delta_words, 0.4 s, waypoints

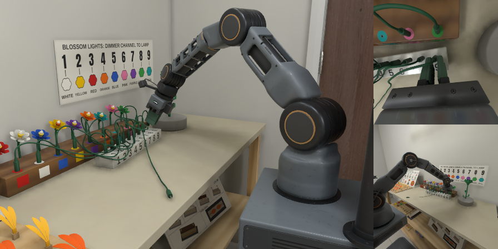R -129 291 1169, -44 88 15, 34 1 94, 10. Base. Camera 366, 0 25 97, 100 0 0

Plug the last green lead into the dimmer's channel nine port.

R down 10 tipright 1 close 10
